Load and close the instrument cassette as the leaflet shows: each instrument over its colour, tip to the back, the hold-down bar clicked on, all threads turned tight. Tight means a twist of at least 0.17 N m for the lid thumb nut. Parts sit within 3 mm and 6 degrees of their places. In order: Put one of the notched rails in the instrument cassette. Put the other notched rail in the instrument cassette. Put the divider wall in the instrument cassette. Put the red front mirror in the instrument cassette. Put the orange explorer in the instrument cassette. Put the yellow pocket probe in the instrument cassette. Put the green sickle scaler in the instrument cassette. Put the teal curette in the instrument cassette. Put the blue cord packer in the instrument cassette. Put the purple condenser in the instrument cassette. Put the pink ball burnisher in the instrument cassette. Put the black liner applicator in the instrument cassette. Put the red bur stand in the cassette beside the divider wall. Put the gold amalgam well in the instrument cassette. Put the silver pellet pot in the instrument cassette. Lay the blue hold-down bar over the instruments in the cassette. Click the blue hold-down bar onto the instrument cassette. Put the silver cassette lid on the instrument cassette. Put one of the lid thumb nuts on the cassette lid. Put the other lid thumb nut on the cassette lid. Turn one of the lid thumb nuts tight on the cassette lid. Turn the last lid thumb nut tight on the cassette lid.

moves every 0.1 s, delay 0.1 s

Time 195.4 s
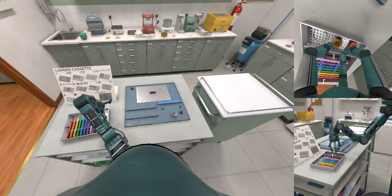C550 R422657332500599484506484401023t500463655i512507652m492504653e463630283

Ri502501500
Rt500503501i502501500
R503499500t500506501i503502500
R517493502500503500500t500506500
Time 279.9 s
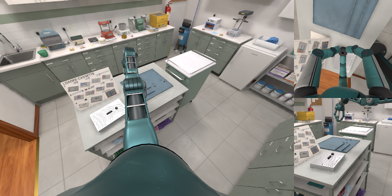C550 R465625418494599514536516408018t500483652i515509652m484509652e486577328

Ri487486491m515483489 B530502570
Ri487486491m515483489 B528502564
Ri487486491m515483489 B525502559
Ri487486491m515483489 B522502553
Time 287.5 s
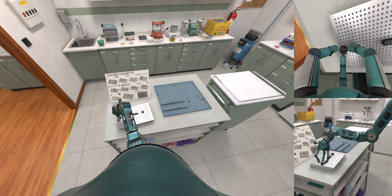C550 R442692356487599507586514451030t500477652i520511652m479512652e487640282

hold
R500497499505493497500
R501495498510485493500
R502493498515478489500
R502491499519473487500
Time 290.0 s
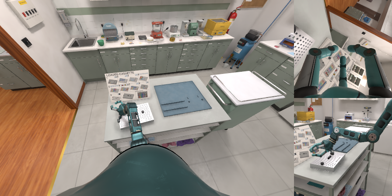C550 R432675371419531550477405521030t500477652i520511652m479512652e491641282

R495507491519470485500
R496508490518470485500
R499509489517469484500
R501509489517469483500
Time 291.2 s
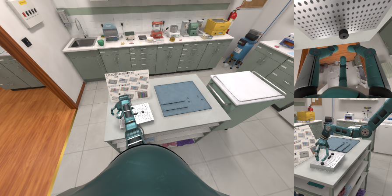C550 R436687357451584476479462410030t500477652i520511652m479512652e483633293

R508504498511469480500
R506502500510470480500
R503502500508475483500
R501501500506481488500
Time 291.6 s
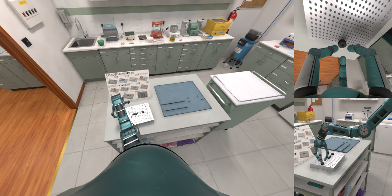C550 R441689356490597476514478404030t500477652i520511652m479512652e477631293

R500501500504489494500
R500500500
R501500500500500500500
hold
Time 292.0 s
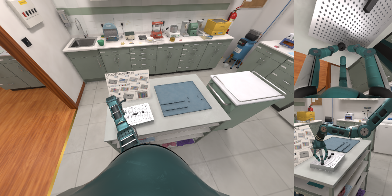C550 R441689356506598482530481406030t500477652i520511652m479512652e475631292

R500501500
R500506500
R500511499
R500513499
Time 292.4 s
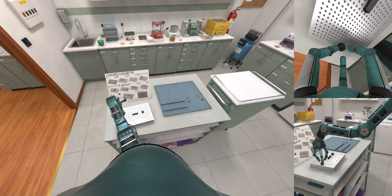C550 R441690356505598482530481406030t500477652i520511652m479512652e475631292

R500511500
R500506500
hold
hold
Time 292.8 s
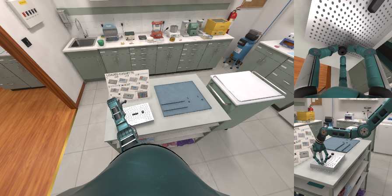C550 R441695356505598482529481406030t500477652i520511652m479512652e475631292

hold
R500500500500501500500t500504500i497498500m504497500
R501500501500502500500
R501500501500504500500t500504500
R501500500500510500500t500499500i497498500m505497500
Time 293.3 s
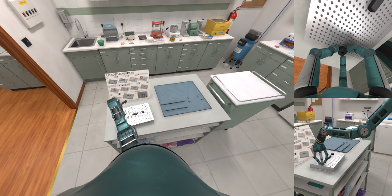C550 R441695356505598482528481406025t500479652i518510652m482510653e475631292

R501500499499527500500i497498501m501500500
R501500499499545499500i497498501
R501500500500554499500t500503499i499499499m503498498
R501500500501556500500t500508497i495497496m509495496
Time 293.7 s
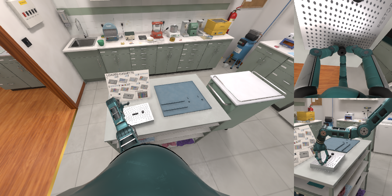C550 R442695356496598481479480404023t500477653i515509653m483510653e473629293

R501500500500555500500t500510496i491495494m514492493
R501499500500555500500t500510496i490494494m514492493
R501499500500555499500
R501499500500556499500t500508497
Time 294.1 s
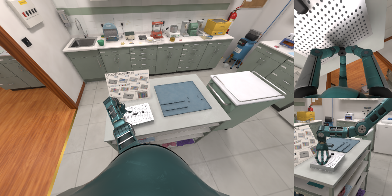C550 R442695356483598491415480451019t500481652i514508651m484509652e470624297

R501499499499556500500m514492493
R502499499499555500500
R502499499499555500500
R502499499499556500500
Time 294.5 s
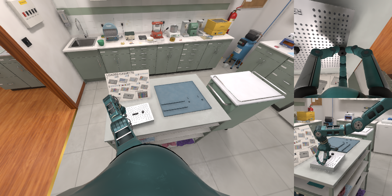C550 R442695356481598505404481520019t500481652i514508651m484509653e468620301

R502499499499556500500
R502499499500556501500
R502499498500556501500
R501499498499556501500
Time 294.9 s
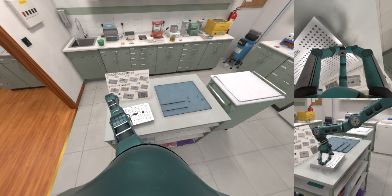C551 R442695356493598519460480589019t500481652i514508651m485509652e469616305

R501499498499555501500m514493493
R501499499500556501500m514494493
R501499499500556501500m514494493
R500499499500556502500i490495495m514494493
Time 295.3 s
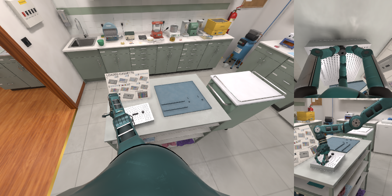C551 R442695355507598519530480593019t500481652i514508651m485509652e472618304

R500499499500556502500i490495495m514494493
R500499500501556501500t500509496i490495495m514494493
R500499500501556501500i490495495m514494493
R500499500501556501500i490495495m514495493
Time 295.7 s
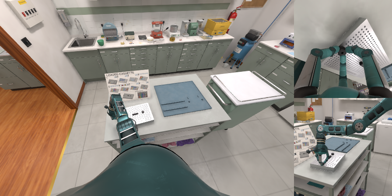C551 R442695356519598507589480540019t500480652i514508651m485509652e475624299

R500499500501556501500i490495495m514495493
R500499500501555501500i490495495m514495493
R500499500501555501500i491495496m514495493
R499499501501552500500m514495493
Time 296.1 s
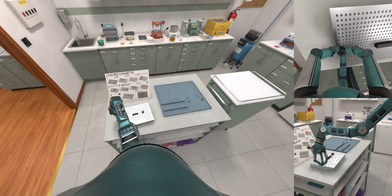C551 R442695356517598489585480451019t500480652i514508651m485509652e476630294

R498499501501533500500m514495493
Rm514495493
Rm514495493
Rm514495493
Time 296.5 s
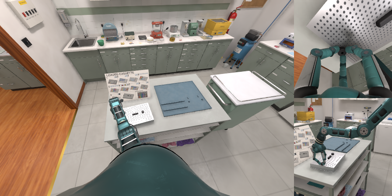C550 R442695356512598484559480422019t500480652i514508652m485509652e476630293

Rt500507497i493496497m511496495
R498498500501499500500t500502499i498499499m504499498
R498497500501497500500t500499500i501500500m499500500
R498498500500492501500t500499500i501501500m499501500
R498498500500484501500t500498500i501501500m499501500
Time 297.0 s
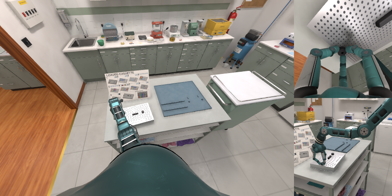C551 R442695356513598485562480424022t500479652i516509652m484509653e476630292

R500499500500468500500t500497500i501501499m498501500
R500500499500453500500i501501499m498501500
R500500499500447500500i503501500m497502500
R500500499500445500500t500501500m497502500
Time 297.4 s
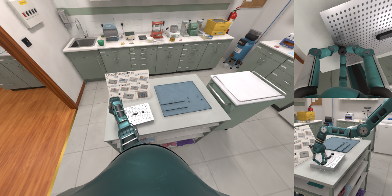C550 R442694356518598491588480458026t500477652i517510652m482510653e476629294

R500500499500445501500t500501500i502501501
R500500499499445501500t500500501i502501501
R501500499499445500500t500499500
R501500500500446500500
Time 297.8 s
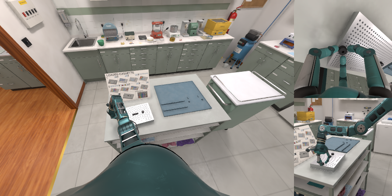C550 R442695355518598507591481537030t500477652i519511652m479512653e475626299

R500500500500446500500
R500499500500445500500
R501499499499445500500
R501500499499446500500
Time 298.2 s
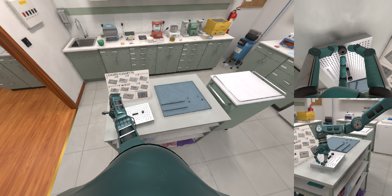C550 R442695356507598519534480592031t500476652i520512653m479512653e472620303

R501500500500446500500
R501500500500446500500
R501499500500446499500
R500499501500445499500
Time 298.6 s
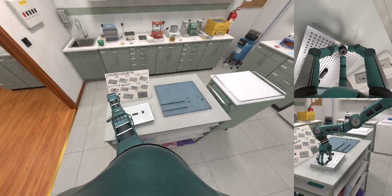C550 R442695356491598517456481588031t500476652i520512653m479512653e469616305

R500500501500445500500
R500500501500445500500
R500500500501446500500
R500500500501446500500
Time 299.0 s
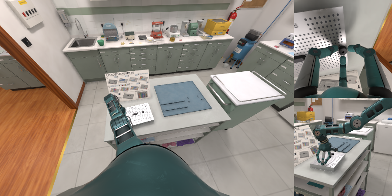C550 R442694356481598505406480526031t500476652i520512653m479512653e468619302

R500500501500446500500
R499500501500445500500
R499501501501445500500
R500501500501446500500
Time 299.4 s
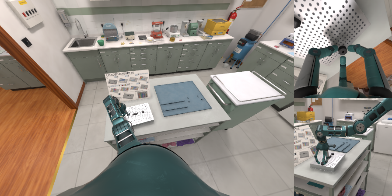C550 R442694356484598488423480440031t500476652i520512653m479512653e471626295

R500500500500446500500
R499500500500445500500
R499500500500445500500
R499500500501449500500
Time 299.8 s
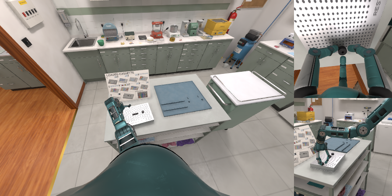C550 R442695356496598480482480404031t500476652i520512653m479512653e473629293

R500501500501469501500
hold
R501500500500499500500
hold
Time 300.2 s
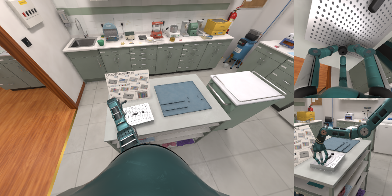C550 R441695356505598482529481406031t500476652i520512653m479512653e475631292

Rt500502501i497498500m503498500
R500500500500501500500t500504501i495497500m505497500
R500500500500502500500t500505500
R500500500500504500500t500506500i495497500m505497500
R501500500500509500500t500502499i498499499m503498499
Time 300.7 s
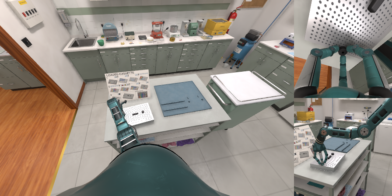C550 R442695356505598482528481406023t500479653i517510653m483510653e475631292

R501500500499527500500t500505498i494497497m507496497
R502500500499546500500t500507496i491495494m510494494
R502500500500554500500t500508496i491495495
R502500499500555499500t500509496i490494495m511494494
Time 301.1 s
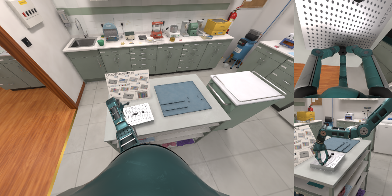C550 R442695356497598480489480403020t500481653i515509652m484509653e474629293

R501499499500555499500t500509496i489494494m512493493
R501499499500555499500
R501499499500556500500
R501499498500555500500
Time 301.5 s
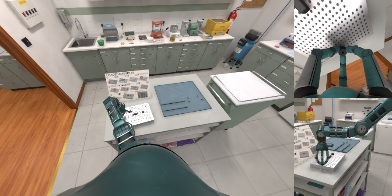C551 R442695356484598489421480443019t500481652i515509652m484509652e470625296

R501499498500555500500
R500499499499555500500
R500499499499555500500
R500499499500555500500
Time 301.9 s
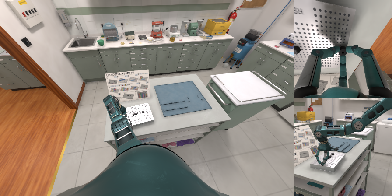C551 R442695356481598504404480521019t500481652i515509652m484509652e468620301

R499499499500555500500
R499499499500556500500
R499499499500556500500
R499499500500555501500
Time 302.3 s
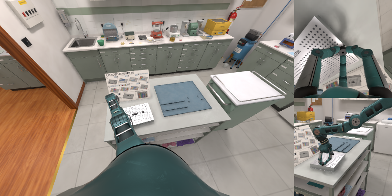C551 R442695355491598517451480585019t500481652i515509652m485509652e468616305

R499499500500555501500
R499499500500555501500
R499499501500555501500
R499499501500555500500
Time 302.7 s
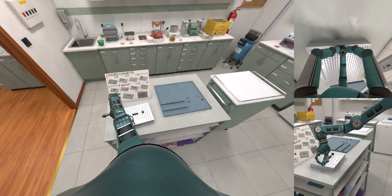C550 R441695355506598519530480593019t500481652i515509652m485509652e472619304

R499499501500555500500
R500499501500556501500
R500499501501556501500
R500499501501555500500
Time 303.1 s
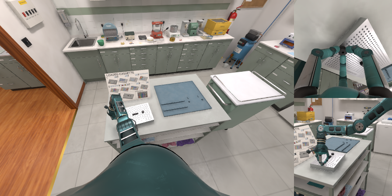C550 R441695356518598507590481539019t500481652i515509652m485509652e475625299

R501499501500555500500
R501499501500555500500
R501499501501555500500
R501499501501551500500
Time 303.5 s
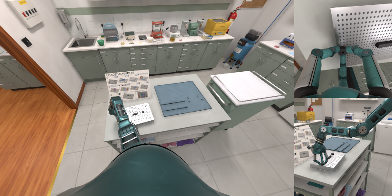C550 R442695356518598491589480459019t500481652i515509652m485509652e476629295

R501499501501532500500
R500499500500511500500
hold
hold
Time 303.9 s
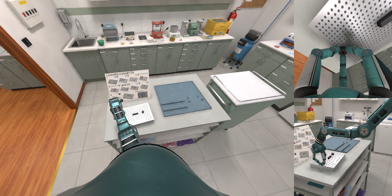C550 R441695356511598485559481422019t500481652i515509652m485509652e476631293

hold
R500498500500499500500t500507497i492495496m509495496
R500498500500497500500t500502499i497498499m503498499
R500498500500492500500t500499500i501500500m499500500
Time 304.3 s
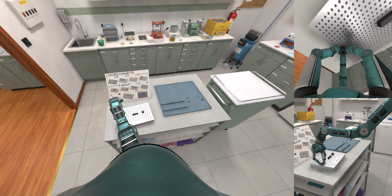C550 R441695356511598485560481422019t500481652i515509652m485509652e476631292

R500498500500484500500t500499500i501501500m499501500
R500498499500468500500t500498500i501501500m499501500
R500500498500453499500t500497500i502501500m498501500
R500501498500447500500t500497500i502501500m498501500
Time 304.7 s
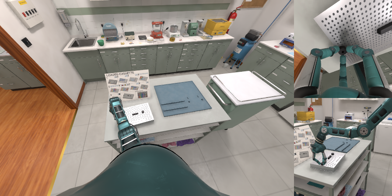C550 R441694356515598489579481442023t500480652i517510652m483510653e476630293

R500501499499446500500
R500500499499445500500i502501500m498501500
R500499499500445501500i502501500
R501500499500446501500i502501500
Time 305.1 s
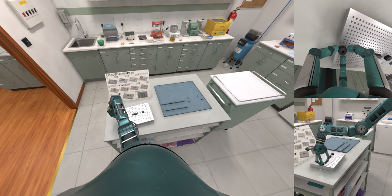C550 R441695356520598503596480518028t500477652i518511652m481511653e475626297

R501500499500446500500
R501499500500445500500
R501500500499445499500
R501500500499446499500
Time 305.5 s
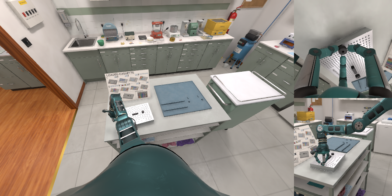C550 R442694356510598517552480583030t500477652i520512652m480512653e473621302

R501500499500446500500
R501500499500446500500
R501499500500445500500
R500499501500445500500
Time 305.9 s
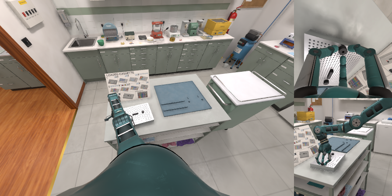C550 R442695355495598519475480595030t500477652i520512652m480512653e470617305

R500500501500446499500
R500500501500446499500
R500500501500445500500
R500500500500445500500
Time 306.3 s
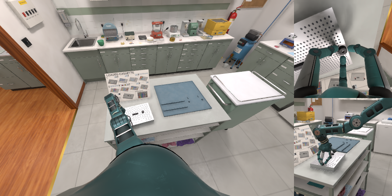C550 R442695356483598509413480546030t500477652i520512652m480512653e468617303

R500500500500446500500
R500500500500446500500
R499500501501445500500
R499500501501445500500
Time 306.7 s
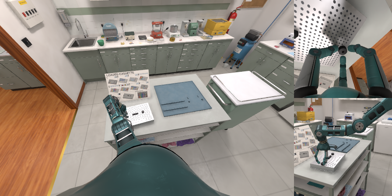C550 R442694356481598493408480467030t500477652i520512652m480512653e469623298

R499500500501446500500
R500500500500446500500
R500500500500446500500
R499501500500445500500
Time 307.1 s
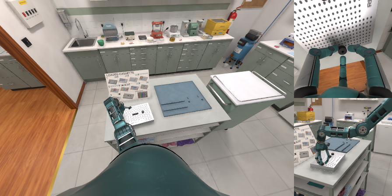C550 R442694356493598482462480410030t500477652i520512652m480512653e472628294

R499501500501449501500
R500501501501469501500
R501500501501489500500
hold
